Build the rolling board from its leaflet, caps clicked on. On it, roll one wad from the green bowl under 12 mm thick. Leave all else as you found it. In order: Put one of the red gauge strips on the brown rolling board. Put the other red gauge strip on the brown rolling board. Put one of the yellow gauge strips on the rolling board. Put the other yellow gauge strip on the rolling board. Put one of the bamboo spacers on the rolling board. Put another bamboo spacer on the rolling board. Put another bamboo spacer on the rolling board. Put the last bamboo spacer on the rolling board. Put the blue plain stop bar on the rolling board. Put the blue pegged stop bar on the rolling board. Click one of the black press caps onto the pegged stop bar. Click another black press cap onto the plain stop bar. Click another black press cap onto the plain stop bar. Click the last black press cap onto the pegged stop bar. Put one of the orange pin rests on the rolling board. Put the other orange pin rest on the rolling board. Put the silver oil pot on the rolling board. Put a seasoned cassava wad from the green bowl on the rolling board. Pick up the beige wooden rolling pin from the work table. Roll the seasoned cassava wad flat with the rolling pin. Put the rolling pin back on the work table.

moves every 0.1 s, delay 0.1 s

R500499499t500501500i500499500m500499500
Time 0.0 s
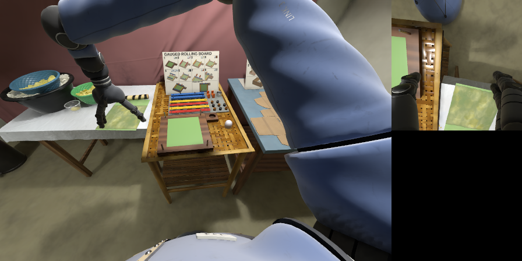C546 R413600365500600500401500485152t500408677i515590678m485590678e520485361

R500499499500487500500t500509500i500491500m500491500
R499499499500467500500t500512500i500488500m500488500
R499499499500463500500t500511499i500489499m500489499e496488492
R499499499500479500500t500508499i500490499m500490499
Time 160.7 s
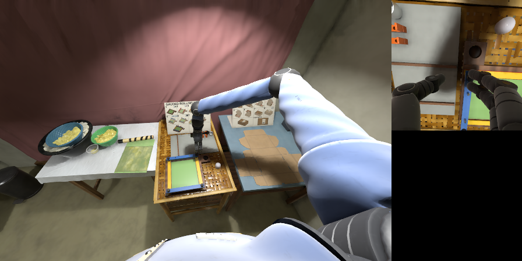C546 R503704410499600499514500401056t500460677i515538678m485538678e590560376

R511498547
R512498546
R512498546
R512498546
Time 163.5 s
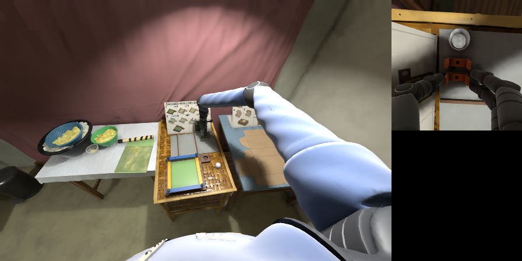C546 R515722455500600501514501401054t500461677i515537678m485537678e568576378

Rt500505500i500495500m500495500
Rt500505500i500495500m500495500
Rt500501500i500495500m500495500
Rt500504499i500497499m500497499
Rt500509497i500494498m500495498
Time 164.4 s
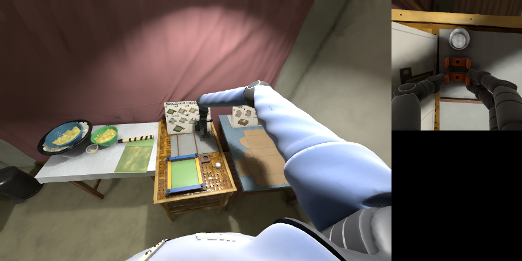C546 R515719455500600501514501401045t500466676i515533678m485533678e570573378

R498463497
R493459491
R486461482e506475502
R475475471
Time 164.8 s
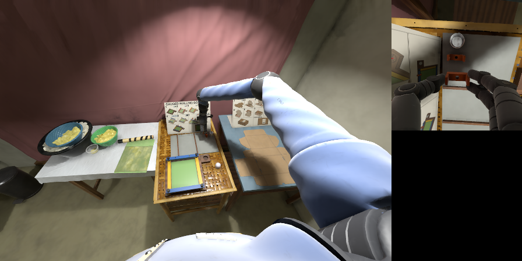C546 R512703451500600501514501401044t500466676i515533678m485532678e576562379

R469490463
R466499458
R466500459499499500500
R466500458
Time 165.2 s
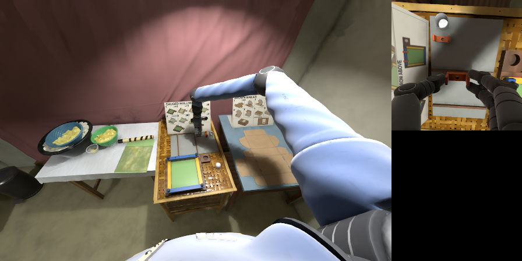C546 R498701435500600501514501401044t500466676i515533678m485532678e576560379

R466498458
R466498459e485504502
R465499459e482503502
R466499459
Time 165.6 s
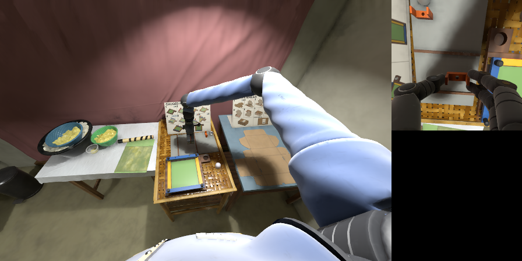C546 R484701418500600501515501401044t500466676i515533678m485532678e571561380

R466499458
R466499459
R466499459
R467499459
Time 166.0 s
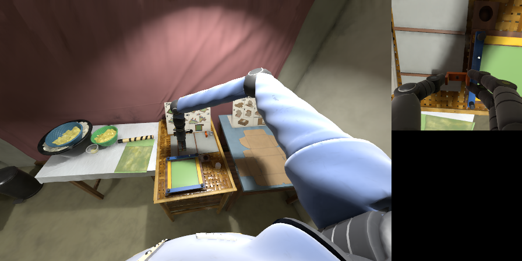C546 R470701401500600501515501401044t500466676i515533678m485532678e563563380

R468500461e475507500
R477506472e477507500
R486511483e486510499
R494508493
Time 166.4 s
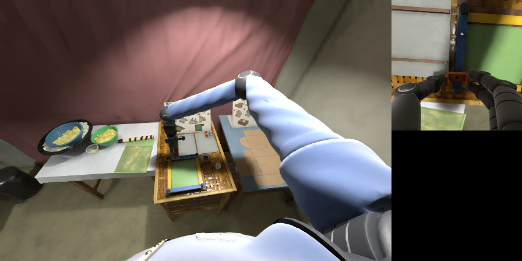C546 R460704389500600501515501401044t500466676i515533678m485532678e555566381

R499502498
hold
hold
R500501500500501500500
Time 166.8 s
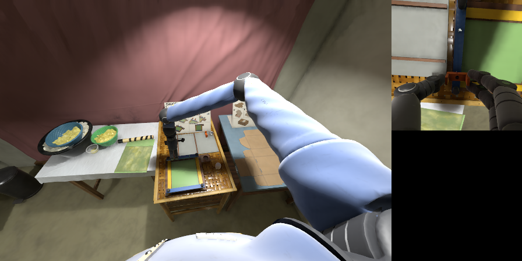C546 R459705388500600500515500401044t500466676i515533678m485532678e554567380

R501504500499502500500
R501506500
R500506499
R499507499
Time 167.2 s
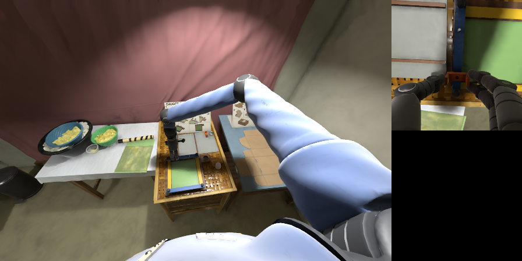C546 R460707389500600499513499401044t500466676i515533678m485532678e555569380

R499507499t500508498i500493498m500494499
R500504499t500503500i500497500m500498500
R500501499t500499500i500501500m500501500
Rt500498500i500502500m500502500
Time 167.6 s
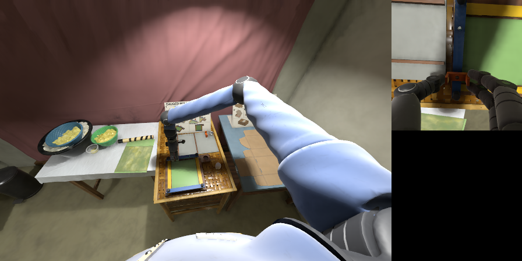C546 R460710389500600499513499401047t500464677i515534678m485534678e554571380

Rt500497500i500503500m500503500
Rt500496500i500504500m500504500
Rt500495500i500505500m500506500
Rm500504500
Ri500502500
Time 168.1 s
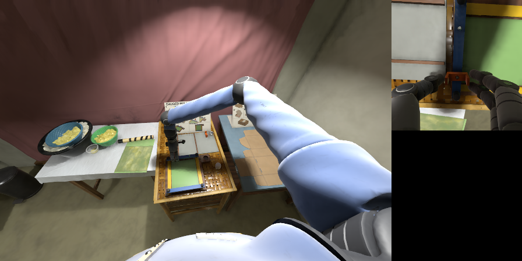C546 R460710389500600499513499401057t500460677i515539678m485539678e554571380

hold
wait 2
R499488499
R501477500
R509471509
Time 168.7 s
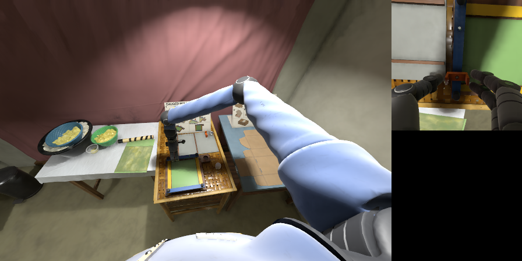C546 R460707389500600500513500401059t500459676i515540678m485540678e556568380

R518474519
R527484529
R533494535500500499500e523491499
R536499537e521493499
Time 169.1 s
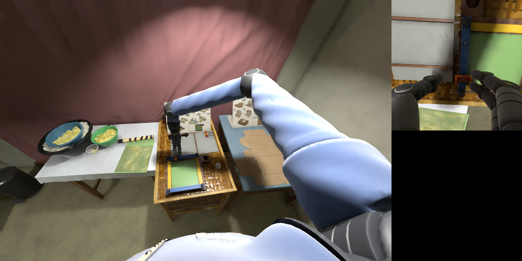C546 R469698399500600500513500401059t500459676i515540678m485540678e565562380

R535499538e522495498
R535499537e520497498
R536497538501500500500
R536498537
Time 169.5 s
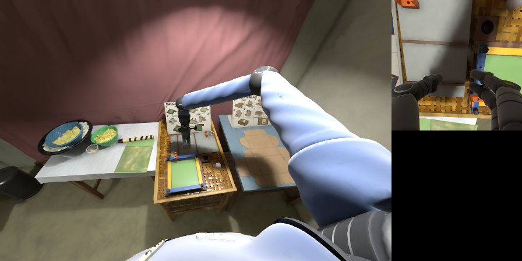C546 R485699415500600499513499401059t500459676i515540678m485540678e574559379

R535498537
R535498537
R536499537501499500500
R536499537
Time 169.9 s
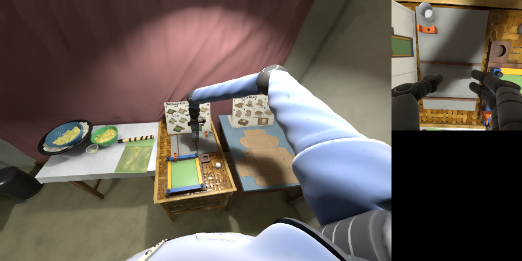C546 R501699432500600499513499401059t500459676i515540678m485540678e580559378

R536498537e502499500
R535499536
R533501535
R527511529
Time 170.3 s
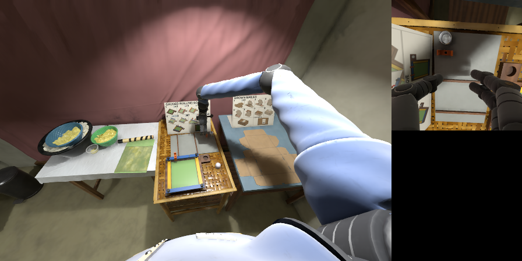C546 R517699448500600499514500401059t500459676i515540678m485540678e582559378

R520521521
R511525510
R504521503
R499512499
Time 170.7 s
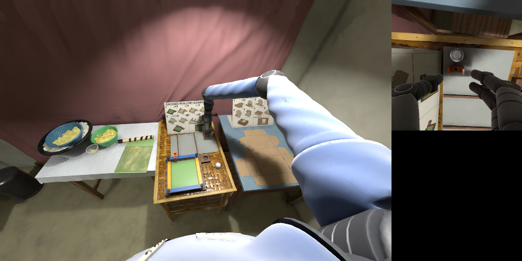C546 R524708456500600499514499401059t500459677i515540678m485540678e578566378

hold
hold
hold
R499506499
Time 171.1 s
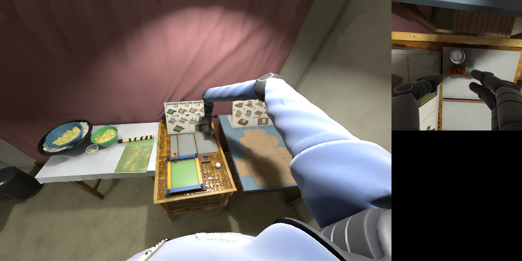C546 R524710456500600500514500401059t500459676i515540678m485540678e578567378

R498513500
R498515499
R499512499
R500510499
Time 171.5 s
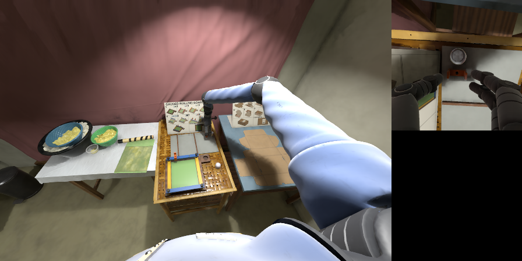C546 R524716456500600500514500401059t500459677i515540678m485540678e575571378

R500510498
R499510498
R499509499
R499504499
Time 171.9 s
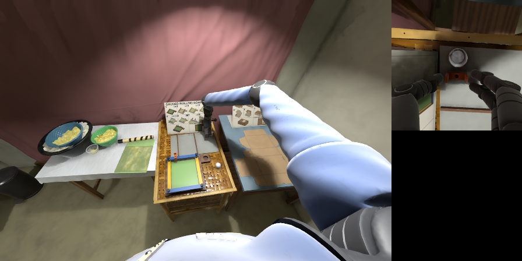C546 R524720456500600500514500401059t500459677i515540678m485540678e574574377

hold
Rt500504500i500496500m500496500
Rt500505500i500495500m500495500
Rt500505500i500495500m500495500
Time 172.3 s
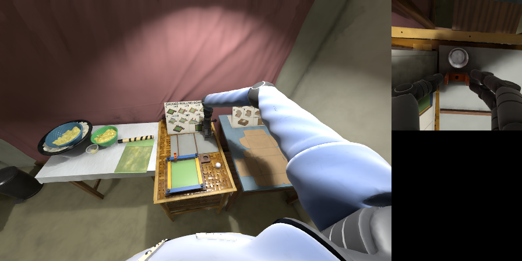C546 R524722456500600500514500401056t500460677i515538678m485538678e574575377

R499499499t500505500i500495500m500495500
Rt500505500i500495500m500495500
Rt500499500i500499500m500499500
Rt500504499i500497499m500497499
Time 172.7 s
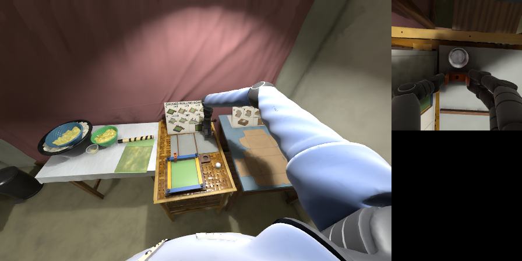C546 R524722456500600500514500401048t500464677i515534678m485534678e574575377

Rt500509497i500493498m500494498
R500497499t500513497i500491498m500491498
R499491499m500492498
R499483499i500491498m500492498
R499470499i500490498
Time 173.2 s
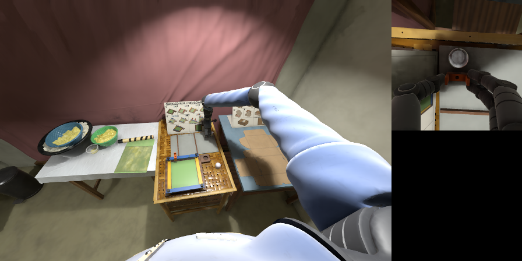C546 R524720456500600500514500401045t500466676i515533678m485533678e575573377

R499459497m500491498
R497453492e511471502
R492454484e511469501
R483469470
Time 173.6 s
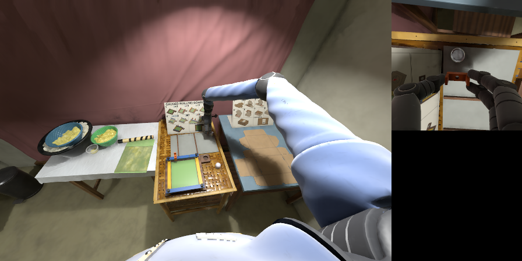C546 R523703454500600501514501401045t500466676i515533678m485532678e582559378

R476487458
R472498451
R472498452
R472499451
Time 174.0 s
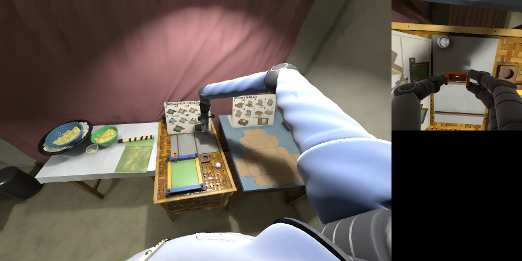C546 R513698437500600501514501401044t500466676i515533678m485532678e587557377

R472499451
R472499451e495502501
R472499452
R472499452
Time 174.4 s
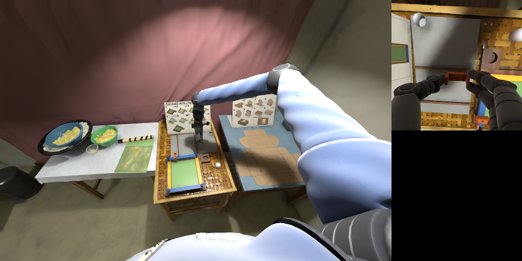C546 R501698417500600501514501401044t500466676i515533678m485532678e586557377

R473500451
R474503454
R476508459
R485514473e486511502
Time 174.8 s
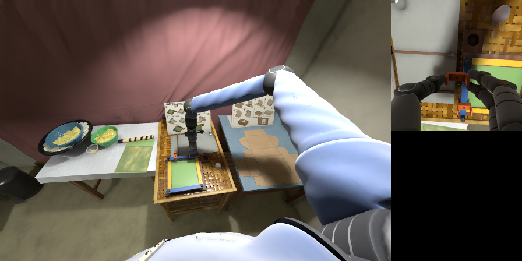C546 R490699397500600501514501401044t500466676i515533678m485532678e582561378

R493518488e490512501
R498512496e495511500
hold
R500498499500500500500
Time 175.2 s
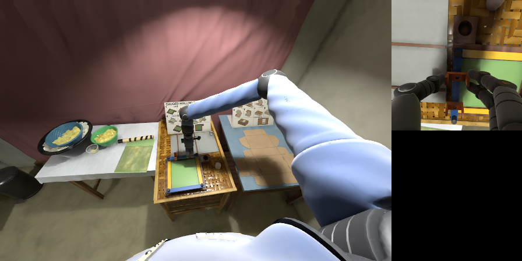C546 R487705392500600500514500401044t500466676i515533678m485532678e579564378

hold
R499499499
R498502499
R498505500500501500500
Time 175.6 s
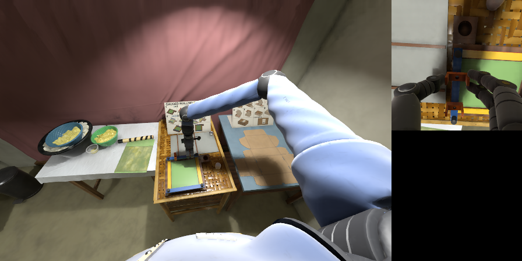C546 R487705392500600500514500401044t500466676i515533678m485532678e579564378

R499505500
R499505499
R499506499
R499508499t500509498i500493498m500494499
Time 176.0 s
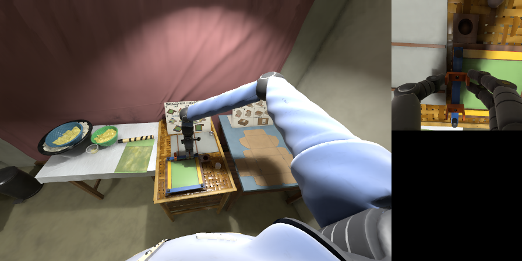C546 R487708392500600500513500401044t500466676i515533678m485532678e578566378

Rt500503500i500498500m500498500
R500501498t500499500i500501500m500501500
Rt500498500i500502500m500502500
Rt500497500i500503500m500503500
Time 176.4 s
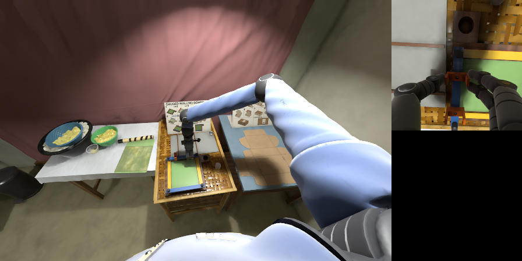C546 R487710392500600500513500401047t500464677i515534678m485534678e578567378

Rt500496500i500504500m500504500
Rt500495500i500505500m500505500
Rt500497500
Rt500498500
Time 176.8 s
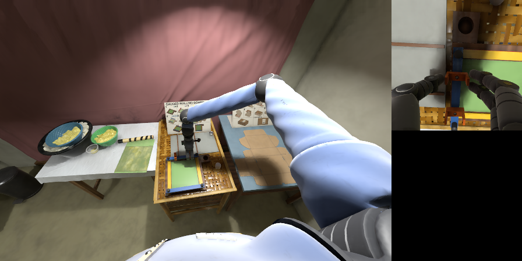C546 R487710392500600500513500401056t500460677i515539678m485538678e578567378

hold
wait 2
R499488499
R500477501t500504500i500496500m500496500
R507471510t500505500i500495500m500495500
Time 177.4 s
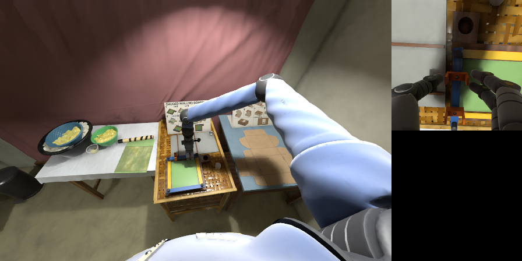C546 R487707392500600500513500401059t500459677i515540678m485539678e579565378

R516474522t500505500i500495500m500495500
R524483533m500498500
R529493539t500511497i500492498m500492498e516491497
R532498542t500504499i500497499m500497499e512494498
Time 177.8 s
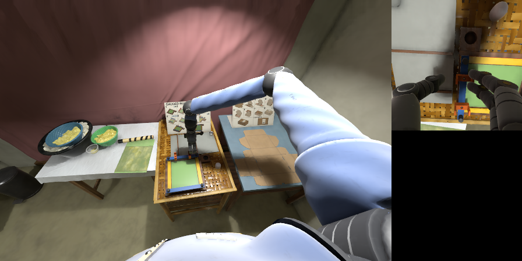C546 R495698403500600500513500401048t500464677i515535678m485535678e586559377

R531499542t500499500i500500501m500500501
R531499541t500495502i500502501m500503501
R532498542501499500500
R531497542
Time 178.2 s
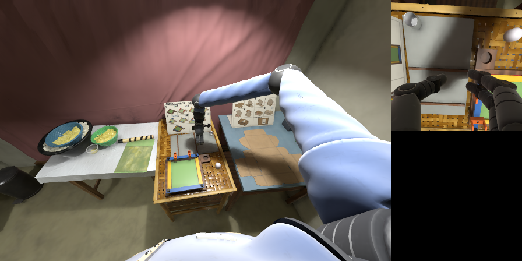C546 R509699422500600499513499401045t500465676i515533678m485533678e591557376

R530498541
R530498541
R531498541e494501502
R531499541
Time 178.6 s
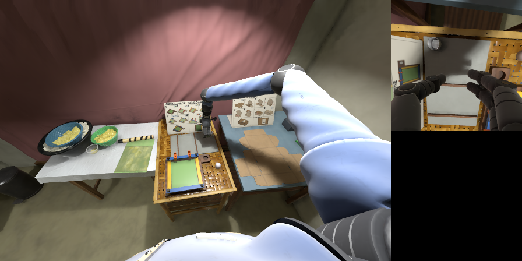C546 R522699440500600499514499401046t500465677i515533678m485534678e591557376

R529501540
R524512531
R518521522
R510525511
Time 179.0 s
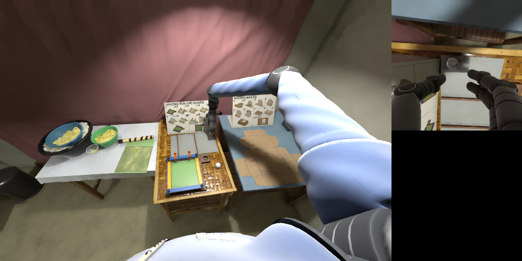C546 R534703456500600499514499401046t500465677i515533678m485534678e587562377

R502522504
R499513499
hold
R499498498
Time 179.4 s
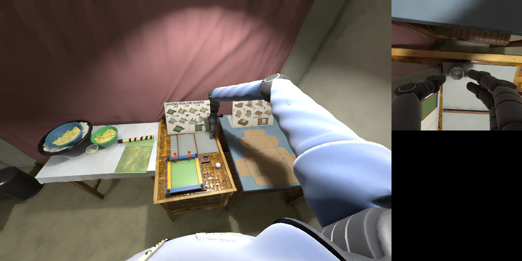C546 R536711458500600500514500401046t500465677i515533678m485534678e584567376

hold
R499500499
R499507499
R498514499
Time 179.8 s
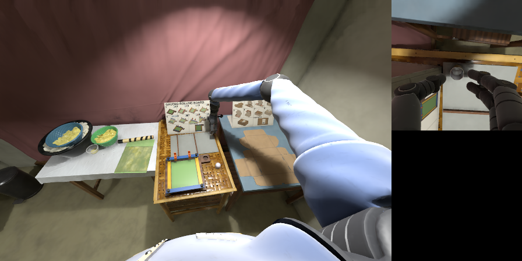C546 R536711458500600500514500401046t500465677i515533678m485534678e584568377

R498517498
R499514499500500500500
R500513499
R500511498
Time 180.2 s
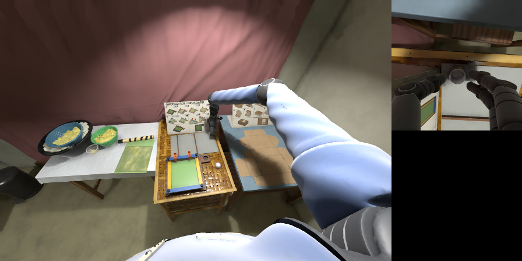C546 R536719458500600500514500401046t500465677i515533678m485534678e581574376

R500506498
hold
hold
R499498499t500505500i500496500m500496500
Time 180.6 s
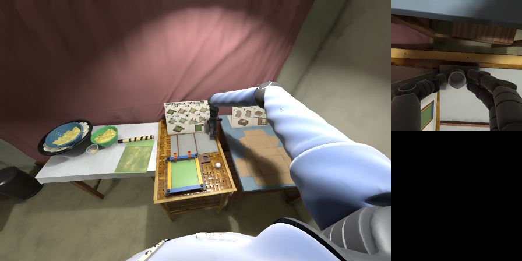C546 R536722458500600500514500401046t500465677i515533678m485534678e580575376

Rt500506500i500495500m500495500
Rt500506500i500495500
Rt500506500i500495500m500495500
Rt500506500i500495500m500495500
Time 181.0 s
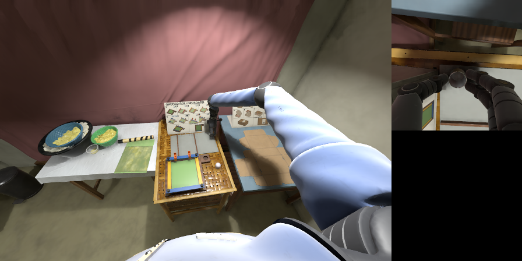C546 R536722458500600500514500401035t500471677i515528678m485529678e580575376

Rt500501500i500499500
Rt500504498i500498499m500498499
Rt500508497i500494498m500495498
Rt500513495i500491497m500492497
Ri500491497
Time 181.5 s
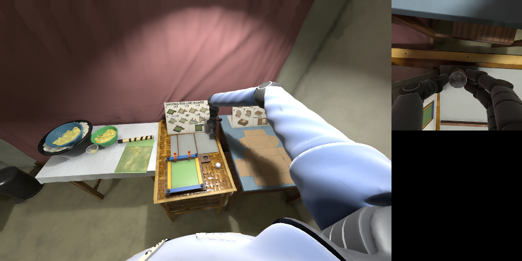C546 R536722458500600500514500401032t500473676i515527678m485527678e580575376

R499497499
R499491499t500511497i500491498
R499484497
R498476489
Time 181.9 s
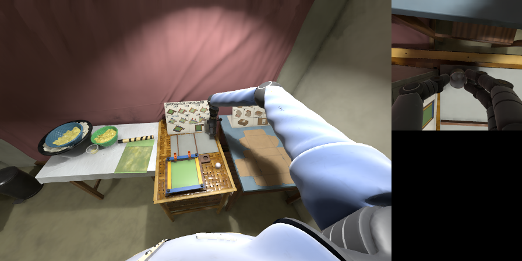C546 R536720458500600500514500401031t500474676i515527678m485527678e582573376

R495473479
R491481464e521484498
R487492451
R486499445
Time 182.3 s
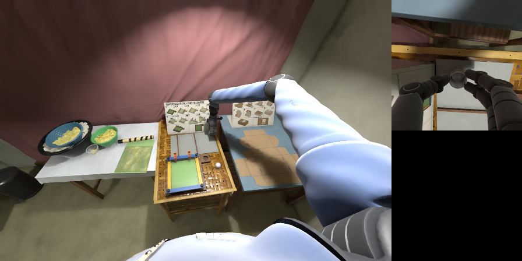C546 R533711447500600501514501401031t500474676i515527678m485527678e593564375

R486499446
R486500445
R485500445e514500495
R485499445
